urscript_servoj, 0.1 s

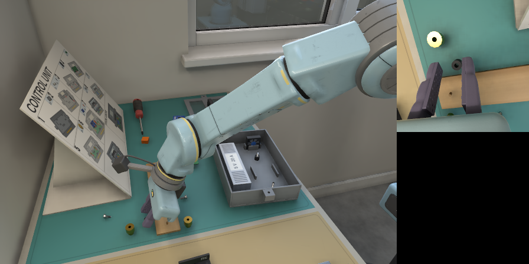R joints 3 58 -23 79 57 32 105, 743 -173 30, 50 0 -87, 0 -100 0, 27. Torso joints 516. Base. Camera 739 226 495, -21 -80 -57, -97 25 1
servoj([0.0610, 1.0206, -0.4049, 1.3872, 1.0035, 0.5617, 1.8376])
rq_move(161)
set_torso([0.516])
set_base([0.000, 0.000, 0.0000])

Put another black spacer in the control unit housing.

servoj([0.0658, 1.0354, -0.3901, 1.3862, 1.0246, 0.5422, 1.8250])
